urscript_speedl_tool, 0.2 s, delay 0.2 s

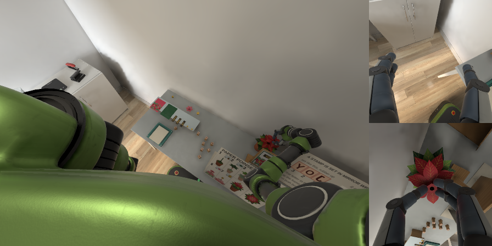R 613 801 255, 1 100 -3, -4 -3 -100, 12, tips 0 -14 144, 12 14 146, -12 16 146. L -621 743 263, -29 71 64, 90 -3 44, 126, tips 0 75 145, 12 -74 147, -12 -74 147. Base. Camera 1013, 0 90 43, 100 0 0

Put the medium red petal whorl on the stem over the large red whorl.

speedl(in_tool([0.000, 0.000, 0.005, 0.00, 0.00, 0.00]), a=5) # right
rq_move(255) # right
set_thumb([0.000, 0.000, 0.000]) # right
set_index([0.000, 0.000, 0.000]) # right
set_middle([0.000, 0.000, 0.000]) # right
speedl(in_tool([0.000, 0.000, 0.000, 0.00, 0.00, 0.00]), a=5) # left
rq_move(0) # left
set_thumb([0.000, 0.000, 0.000]) # left
set_index([0.000, 0.000, 0.000]) # left
set_middle([0.000, 0.000, 0.000]) # left
set_base([0.000, 0.000, 0.00])
